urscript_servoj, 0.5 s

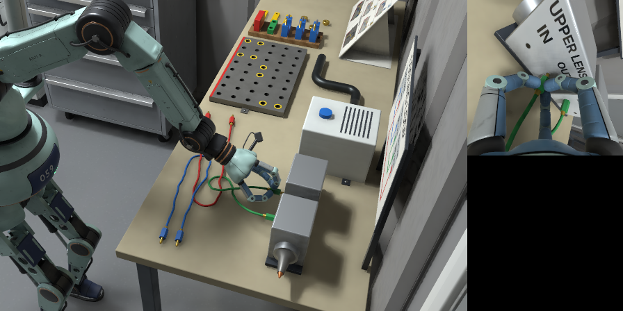R joints -7 48 96 16 -31 51, 725 62 62, 86 -3 -50, 22 -88 42, 10, tips 0 -16 133, 6 3 131, -14 9 132. Torso joints 297. Base. Camera 839 -857 1053, -18 70 -69, 96 28 4
servoj([-0.1270, 0.8432, 1.6709, 0.2775, -0.5416, 0.8949])
rq_move(236)
set_thumb([0.000, -0.016, 0.133])
set_index([0.006, 0.003, 0.131])
set_middle([-0.014, 0.009, 0.132])
set_torso([0.297])
set_base([0.000, 0.000, 0.0000])

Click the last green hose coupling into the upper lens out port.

servoj([-0.1249, 0.8472, 1.6580, 0.2790, -0.5324, 0.8914])
rq_move(255)
set_thumb([0.000, -0.009, 0.129])
set_index([0.000, 0.000, 0.127])
set_middle([-0.005, 0.002, 0.126])
